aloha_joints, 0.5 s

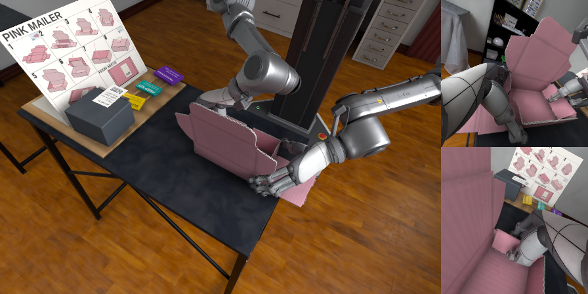R joints 39 5 -51 68 2 -108 143, 650 -91 772, 22 4 -97, 2 -100 -4, 14, tips 15 29 134, 26 60 135, 6 59 135, -10 44 62. L joints 21 31 -42 88 56 -22 51, 647 79 781, 0 -85 -52, -100 -3 5, 104, tips 7 22 126, 25 -126 127, 7 -125 128, -11 -126 124. Torso joints 780. Base. Camera 1060 160 1308, -57 -28 -78, -52 85 7
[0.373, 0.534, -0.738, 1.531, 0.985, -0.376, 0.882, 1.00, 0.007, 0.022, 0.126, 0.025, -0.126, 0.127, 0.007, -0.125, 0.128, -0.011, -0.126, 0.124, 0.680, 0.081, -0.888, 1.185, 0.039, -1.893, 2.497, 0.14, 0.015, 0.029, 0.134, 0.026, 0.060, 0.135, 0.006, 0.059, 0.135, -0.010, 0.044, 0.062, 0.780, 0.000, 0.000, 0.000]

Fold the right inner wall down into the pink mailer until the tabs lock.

[0.378, 0.534, -0.742, 1.524, 0.992, -0.373, 0.877, 1.00, 0.008, 0.023, 0.126, 0.026, -0.123, 0.127, 0.007, -0.125, 0.128, -0.011, -0.126, 0.123, 0.776, -0.044, -1.076, 0.831, 0.000, -1.924, 2.664, 0.00, 0.017, 0.052, 0.128, 0.023, 0.049, 0.132, 0.006, 0.049, 0.130, -0.012, 0.047, 0.060, 0.780, 0.000, 0.000, 0.000]
